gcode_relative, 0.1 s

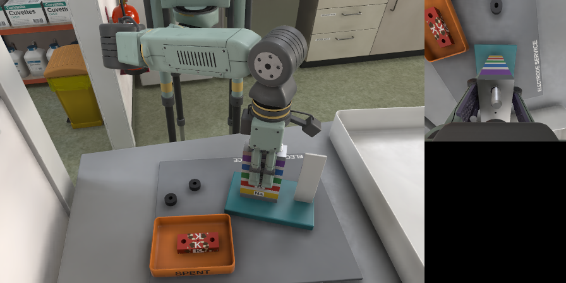R 744 153 103, 0 0 -100, -97 22 0, 31. Base. Camera 1163 66 559, -74 -2 -67, -1 100 -2

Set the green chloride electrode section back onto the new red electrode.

G91 G1 X0.0 Y-0.1 Z-0.4 A0.0 B0.0 C0.0 S44.4
